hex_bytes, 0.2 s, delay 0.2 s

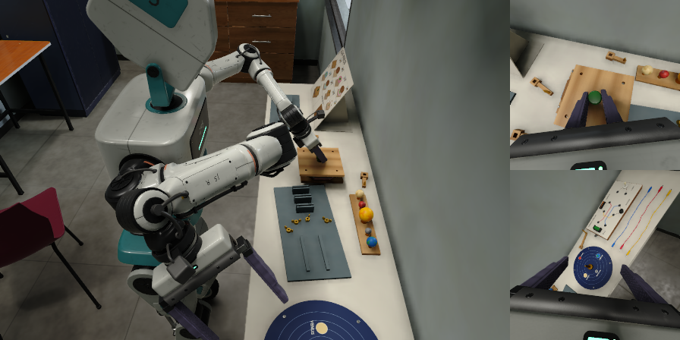R -17 583 283, 54 82 -19, -82 45 -36, 128. L 250 882 1067, 50 84 20, 36 0 -93, 30. Base. Camera 986, 0 67 75, 100 1 0

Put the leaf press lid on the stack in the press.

80080080080080080000081878B883800800800FFF800800800
